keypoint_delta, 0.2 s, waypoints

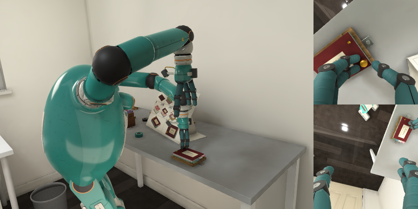R 85 214 811, 0 100 0, 46 -1 89, 126, tips 0 -75 146, 12 74 147, -12 74 147. L 103 488 1120, -1 100 0, -9 0 100, 23, tips 0 21 145, 12 -19 147, -12 -19 147. Base. Camera 539, -1 24 97, 100 6 0

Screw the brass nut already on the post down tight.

R500500500501500500500500501i500500500m500500500 L500500500497501493504501505t500496500i500504500m500504500
